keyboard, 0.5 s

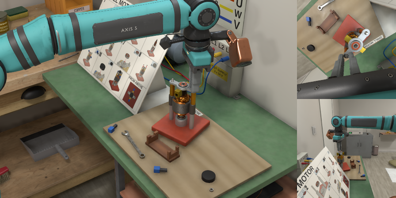R 127 670 1046, 0 100 0, -21 0 98, 15. Camera 853, 0 56 83, 100 0 0

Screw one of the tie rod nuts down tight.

> q58
